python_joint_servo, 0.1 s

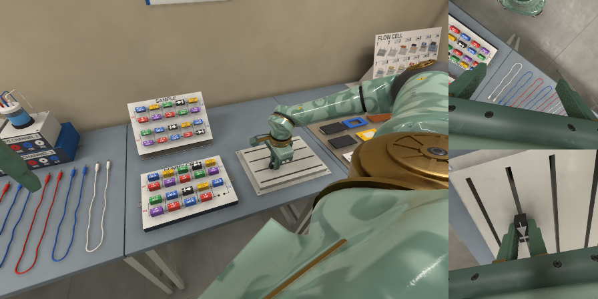R joints 77 87 -110 104 -123 68 -61, 297 -512 38, -4 -6 -100, 90 -43 -1, 16. L joints 139 25 -107 111 161 -98 106, 340 76 414, 0 0 -100, 0 100 0, 110. Torso joints 438. Base. Head -44 46. Camera 94 -56 596, 50 -48 -72, -69 -72 0
right.servo_j([1.341, 1.526, -1.928, 1.814, -2.143, 1.187, -1.072])
right.gripper.move(0.016)
left.servo_j([2.433, 0.444, -1.865, 1.936, 2.804, -1.716, 1.852])
left.gripper.move(0.110)
torso.move(0.438)
base.move(0.000, 0.000, 0.000)
head.move(-0.764, 0.803)

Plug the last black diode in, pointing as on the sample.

right.servo_j([1.354, 1.542, -1.913, 1.832, -2.149, 1.220, -1.088])
right.gripper.move(0.000)
left.servo_j([2.434, 0.445, -1.865, 1.937, 2.804, -1.715, 1.853])
head.move(-0.762, 0.802)
